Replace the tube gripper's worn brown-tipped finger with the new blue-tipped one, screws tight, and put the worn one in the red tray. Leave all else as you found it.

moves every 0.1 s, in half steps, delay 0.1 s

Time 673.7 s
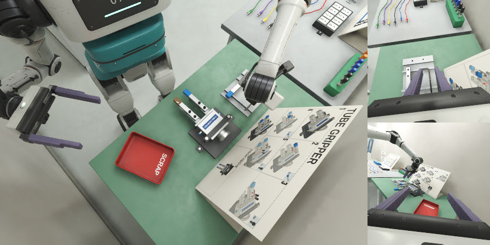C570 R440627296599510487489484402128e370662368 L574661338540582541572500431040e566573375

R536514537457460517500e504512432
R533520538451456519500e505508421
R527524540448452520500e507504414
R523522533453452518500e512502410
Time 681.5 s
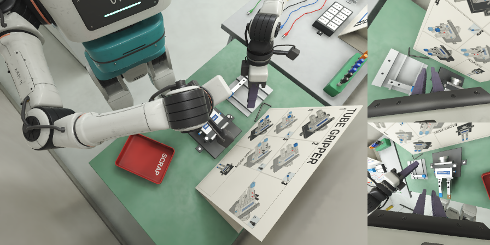C570 R520626315527582550422550462018e433601282 L564660326519592466476471407016e578581417

L588532529515530454500
L589530531517530453500e501524510
L573526528517524461500e502522508
L538514515510512478500e502514506
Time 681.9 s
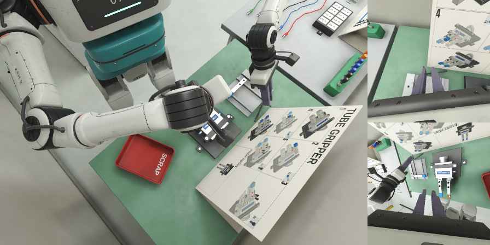C570 R520626315528582550422550462018e433601282 L583667332542586470448495414016e578584420

Le501508502
hold
L500500500
hold
hold
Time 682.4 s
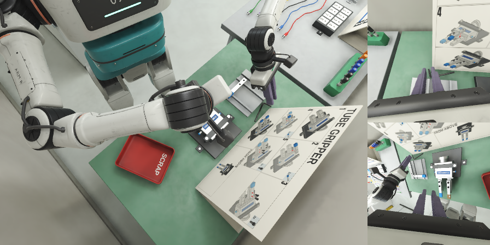C570 R520626315527582550422549462018e433601282 L586668333546584471446500416016e578586420

hold
L501514502
L502528501
L502530501
L501522502
